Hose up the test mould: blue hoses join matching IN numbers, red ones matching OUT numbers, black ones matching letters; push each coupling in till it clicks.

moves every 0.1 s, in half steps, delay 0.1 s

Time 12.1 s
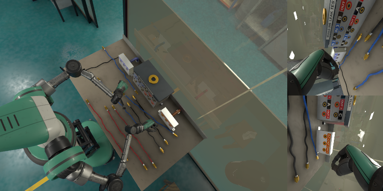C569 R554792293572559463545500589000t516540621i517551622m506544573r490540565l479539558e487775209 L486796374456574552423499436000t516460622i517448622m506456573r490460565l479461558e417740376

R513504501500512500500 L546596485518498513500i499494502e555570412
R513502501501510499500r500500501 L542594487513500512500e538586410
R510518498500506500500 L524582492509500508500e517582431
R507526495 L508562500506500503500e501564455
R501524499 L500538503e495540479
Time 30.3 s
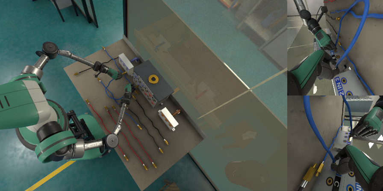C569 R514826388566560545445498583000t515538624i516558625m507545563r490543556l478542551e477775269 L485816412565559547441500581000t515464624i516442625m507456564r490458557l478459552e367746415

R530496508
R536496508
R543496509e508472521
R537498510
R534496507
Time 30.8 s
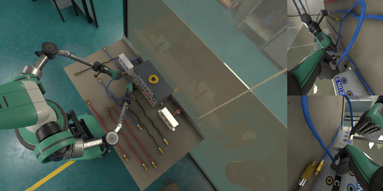C569 R516826389565560546444498583000t517537624i517557624m507545563r490543556l478542551e478771272 L484816411565559548441500581000t515464624i516442625m507456564r490458557l478459552e367746415

R523496505501504496500
R510498501
R499500499
R491500495
R491498495
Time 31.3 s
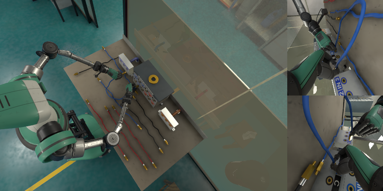C569 R516826389566559546444499583000t516537624i516558624m507545563r490543556l478542551e478772270 L485816412565559547441500581000t515464624i516442625m507456564r490458557l478459552e367746416

hold
R493498496
hold
Rt501513495i502487496
Rt501509497i501491497m500500502r500499502l501499502
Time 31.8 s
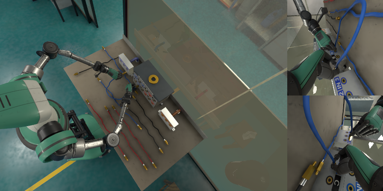C569 R516826389567559545445499584000t515537624i516558625m507545563r490543556l478542551e477774269 L486817412565559547441500581000t515464624i516442625m507456564r490458557l478459552e367746416

Rt500501499i500498499m500498507r500498506l500499503
Rt500495500i499503500m500499510l501498507
Rt500494500i499504500l500499504
Rm499500505r500500502
R499498499r500500502l500500502
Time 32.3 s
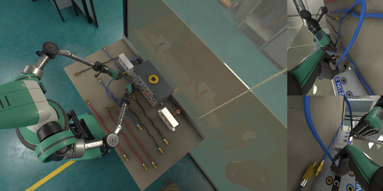C569 R515826388567559545445499583005t515532624i515562625m507544572r490541562l478540557e477774269 L485816412565559547441500581000t515464624i516442625m507456564r490458557l478459552e367746415

R497490497r500500502
R493476496t501500500r500500502
R480448487r500500502
R462424482l500499501 L495498506
R446428505i500499500r500500502 L476498527
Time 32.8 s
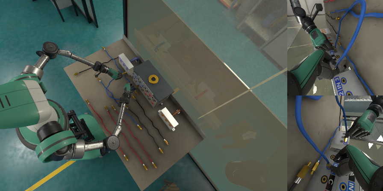C569 R512818386567559545445499583007t515531624i515563625m506543574r490541565l478540558e478774265 L485816412565559547441500581000t515464624i516442625m507456564r490458557l478459552e367746415

R432448539500498500500l501499501 L454498553
R430472566500496500500 L441498574
R433486580500496500500 L437500581499498499500
R435498584500496500500 L437504584
R440500578500496500500 L444508579500498500500
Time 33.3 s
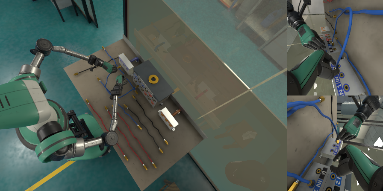C569 R494808400566559547443499582007t515531624i515562625m506543574r490541566l479539560e475776273 L472816429565559548441500581000t515464624i516442625m507456564r490458557l478459552e359741417

R460502550500496500500 L473520559
R480504522 L503530535
R496506504 L513524515
L509510505
L501502501m500500501r500500501
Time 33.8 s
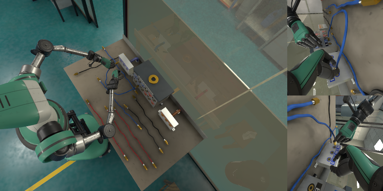C569 R487809410565559548441499581007t515531624i515562625m506543574r490541566l479539560e470776285 L469822441565559548440500580000t515464624i516442625m507456564r490458557l478459552e359743417

L499500501
hold
R500500500
hold
hold
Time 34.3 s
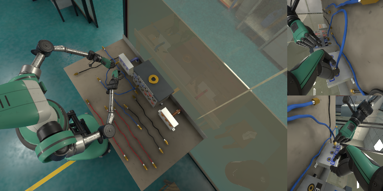C569 R487809410565559548441499581007t515531624i515562625m506543574r490541566l479539560e470776285 L469822441565559548440500580000t515464624i516442625m507456565r490458558l479459552e359744417

hold
hold
L509500502
L519502503500502500500
L517502502
L509502505
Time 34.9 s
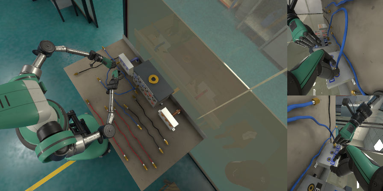C569 R487809410565559548441499581007t515531624i515562625m506543574r490541566l479539560e470776285 L471823441565559548441500581000t515464624i516442625m507456565r490458558l479459552e361744417

L503500506
L502498507
L502500507
L503500506
L506500505
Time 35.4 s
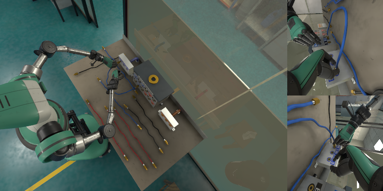C569 R487809410565559548441499581007t515531624i515562625m506543574r490541566l479539560e470776285 L472823443565559548441500581000t515464624i516442625m507456565r490458558l479459552e364744416

L509498505
L510496509
L512496514t500492498i501508498
L514498518t500490497i501510497m500499499r500499499
L514498521t500489497i502511496m500499498r500499498l500500499
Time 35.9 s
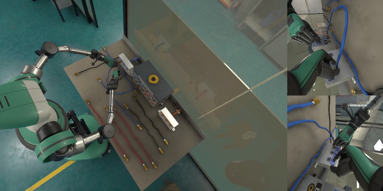C569 R487809410565559548441499581007t515531624i515562625m506543574r490541566l479539560e470776285 L474823444565559547441500581000t516463624i516442626m507456565r490458558l479459552e366745416

L515496528t500488496i502513495
L517494532t500487496i502514495
L517498526t500486496i502515495
L514498526l500499500
L508500515t500487495
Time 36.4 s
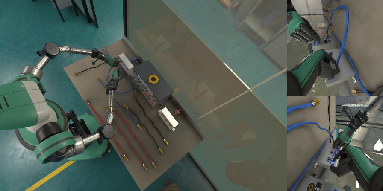C569 R486809409565559548441499581007t515531624i515562625m506543574r490541566l479539560e470776285 L475823446566560546442501582000t517462624i517442625m507455563r490457556l478459551e369745415

L503500503
L498502493
L492502485
L491500486
Lt501487496i502513495
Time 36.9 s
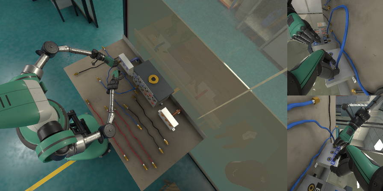C569 R488810410565559548441499581007t515531624i515562625m506543574r490541566l479539560e470776285 L474823445565559548441500581000t515463624i517443626m507455563r490457556l478458551e366745416

Lt502485495i502514494
hold
hold
Lt502490497i501509497m500500502r500501502l501501501
R499496499 L493498493t502498499i500501499m500503505r500503504l501502505
R499486499 L491490492t501504500i499496500m499501509r500502508
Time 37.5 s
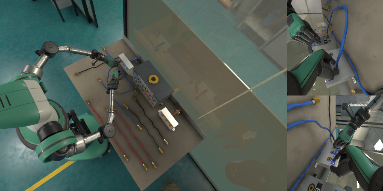C569 R487810410565559548441499581007t515531624i515562625m506543574r490541566l479539560e470776285 L474823444565559548441500580000t513464624i516443625m507455564r490458557l478459552e366745416

R499474499 L488476489t501505500i499495500m499500505
R499460499 L481444485t500505500i499495500m500500503r500500504l500500502
R500452494500502500500 L473422476500498500500t501502500i500498500m500500502r500500502l500500502
R505456477500510500500 L471416463500490500500m500500502r500500502
R509468454500518500500 L471426452499482501500m500500502l500500502
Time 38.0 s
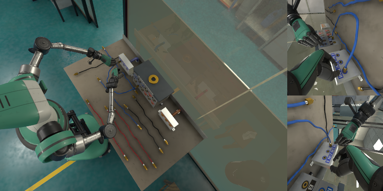C569 R487801409565559547442499581007t515531624i515562625m506543574r490541566l479539560e471774284 L469810440564559549439500580007t515469624i515438625m506457572r490460565l478460557e358737417

R515480430500526500500 L478446444499474501500m500500502
R520486416500532500500 L484466440500468500500
R521488411500536500500 L489480441500464500500l501501501
R518492411500536500500 L490484445500464500500
R518494411500536500500 L493486448500464500500
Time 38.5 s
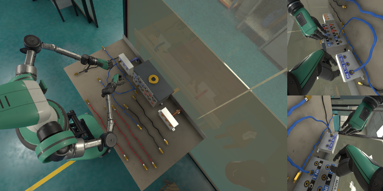C569 R492796388575559529466498594007t515531624i515562625m506543574r490541566l479539560e473780272 L463799426548559564420500560007t515469624i516438625m506457574r490460566l479461559e345734417

R521494411499538499500 L495490449500464500500
R520494410499538499500 L496492448501464499500
R520496413499534499500 L496492451501466499500
R517498431499528499500 L495494461500472500500
R510498453500520500500 L497496473501480501500
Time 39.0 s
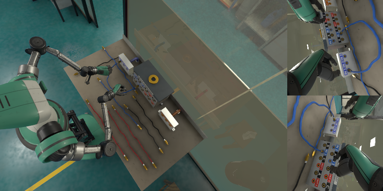C569 R496794365580559506494498600007t515531624i515562625m506543574r490541566l479539560e472784258 L461797414528559576406501534007t515469624i516438625m506457574r490460566l479461560e351738418

R505500477500510500500 L498498487501490501500
R501500493499504499500
hold
L500500500500500500500
L500500500
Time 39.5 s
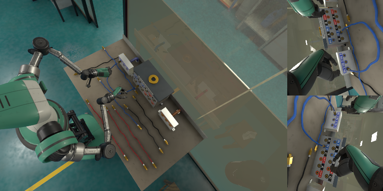C569 R498794359581559498504498600007t515531624i515562625m506543574r490541566l479539560e471785255 L460796410520559578403500525007t515469624i516438625m506457574r490460566l479461560e356739418

hold
hold
L501500501
hold
L500500500
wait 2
B501497500
B502487500
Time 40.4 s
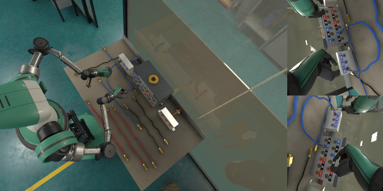C569 R498794359581559498504498600007t515531624i515562625m506543574r490541566l479539560e471785255 L460796410520559578403500525007t515469624i516438625m506457574r490460566l479461560e356739418

B505474500
B507460501
B509450501
B510443500
B510441500
